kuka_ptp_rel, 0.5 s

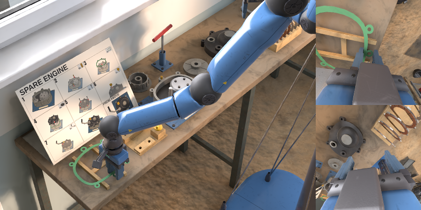R joints 21 6 103 0 -110 26, 441 -355 186, 0 0 -100, -74 -68 0, 94. L joints 46 26 47 0 -73 -140, 416 569 35, 0 0 -100, -100 6 0, 30. Torso joints 830. Base. Camera -382 1313 1402, 46 -56 -70, -78 -63 0

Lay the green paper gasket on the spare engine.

R: PTP_REL {A1 0.11, A2 0.00, A3 -0.02, A4 0.04, A5 0.02, A6 -0.10}
L: PTP_REL {A1 -1.21, A2 -4.68, A3 13.17, A4 -0.02, A5 -8.44, A6 0.95}
L: GRIP(29.7)
